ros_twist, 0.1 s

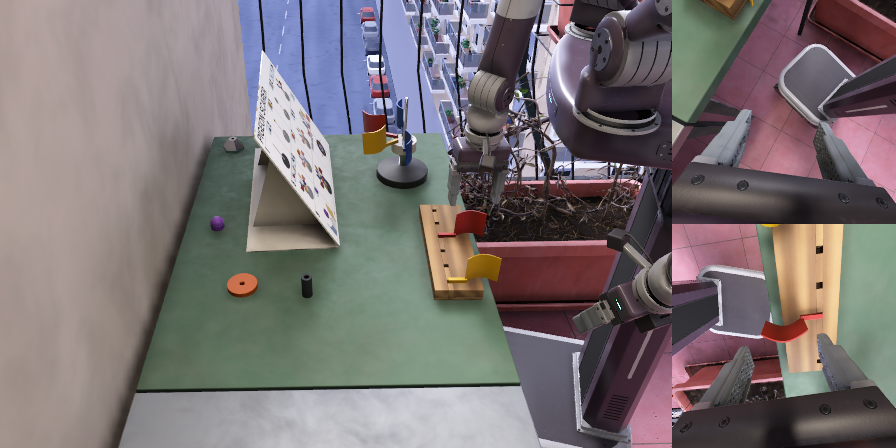R 257 136 118, 0 -1 -100, 95 33 0, 74. L 27 377 83, 28 -40 -87, -82 -57 0, 74. Base. Camera 261 1124 781, 21 -76 -61, -97 -26 -1

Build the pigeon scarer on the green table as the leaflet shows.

right_twist: {linear: {x: -0.005, y: 0.008, z: -0.007}, angular: {x: 0.02, y: 0.00, z: -0.07}}
right_gripper: {position: 0.074}
left_twist: {linear: {x: 0.000, y: 0.000, z: 0.000}, angular: {x: 0.00, y: 0.00, z: 0.00}}
left_gripper: {position: 0.074}
cmd_vel: {linear: {x: 0.000, y: 0.000}, angular: {z: 0.00}}
